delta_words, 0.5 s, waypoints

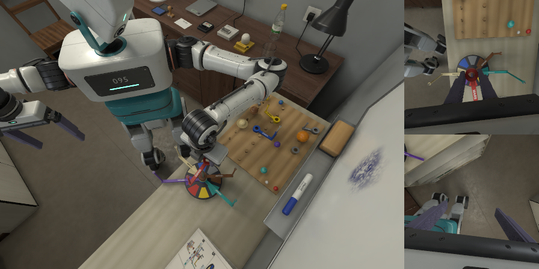R -494 511 261, 0 100 0, -98 0 -19, 128. L -9 593 218, 5 100 8, 80 1 -60, 33. Base. Camera 785, -4 88 47, 100 5 0

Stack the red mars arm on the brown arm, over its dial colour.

R away 1 tipaway 0 L left 23 down 10 near 26 cw 6 tipright 1 close 33 B500500500
